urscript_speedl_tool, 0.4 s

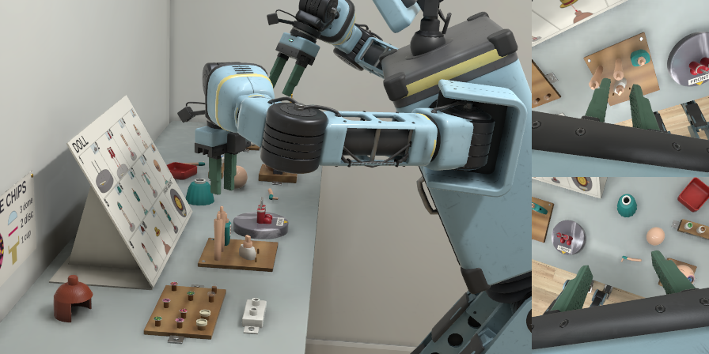R 46 384 1987, -39 90 -17, -42 -1 91, 80. L -66 513 1617, 1 100 1, 64 -1 77, 28. Base. Camera 657, 1 29 96, 100 -4 0

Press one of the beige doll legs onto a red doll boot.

speedl(in_tool([0.000, 0.000, 0.000, 0.00, 0.00, 0.00]), a=5) # right
rq_move(70) # right
speedl(in_tool([0.000, -0.008, 0.025, 0.00, 0.00, -0.04]), a=5) # left
rq_move(191) # left
set_base([0.000, 0.000, 0.000])
